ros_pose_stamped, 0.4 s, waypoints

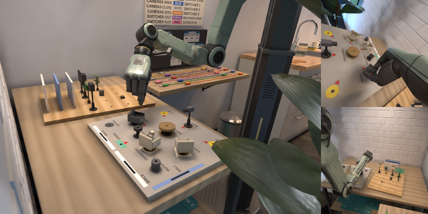R 354 418 98, 0 5 -100, -12 99 5, 0, tips 19 44 148, 22 68 150, 8 54 76, -14 51 68. Base. Camera 60 1111 397, 27 -88 -40, -95 -32 5
pose: {position: {x: 0.3537, y: 0.4182, z: 0.0985}, orientation: {x: -0.061, y: 0.998, z: 0.024, w: 0.000}}
gripper: {position: 0.0000}
thumb: {thumb_x: 0.0194, thumb_y: 0.0444, thumb_z: 0.1480}
index: {index_x: 0.0224, index_y: 0.0684, index_z: 0.1496}
middle: {middle_x: 0.0081, middle_y: 0.0541, middle_z: 0.0761}
ring: {ring_x: -0.0135, ring_y: 0.0514, ring_z: 0.0678}
base: {forward: 0.0000, left: 0.0000, turn_left: 0.000}

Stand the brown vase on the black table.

pose: {position: {x: 0.3233, y: 0.5076, z: 0.1095}, orientation: {x: -0.074, y: 0.997, z: 0.028, w: -0.003}}
thumb: {thumb_x: 0.0206, thumb_y: 0.0560, thumb_z: 0.1439}
index: {index_x: 0.0239, index_y: 0.0576, index_z: 0.1458}
middle: {middle_x: 0.0081, middle_y: 0.0541, middle_z: 0.0760}
ring: {ring_x: -0.0135, ring_y: 0.0507, ring_z: 0.0681}
base: {forward: -0.0001, left: 0.0000, turn_left: 0.000}
